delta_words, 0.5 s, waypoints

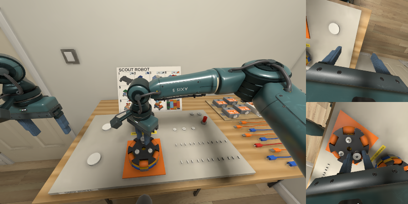R -39 336 264, 0 100 0, -77 0 64, 30. L -347 268 243, 0 100 0, -100 0 -8, 90. Base. Head -4 32. Camera 426, 0 53 85, 100 0 0

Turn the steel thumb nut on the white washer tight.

R down 1 ccw 66 L right 0 B500500500 E501501
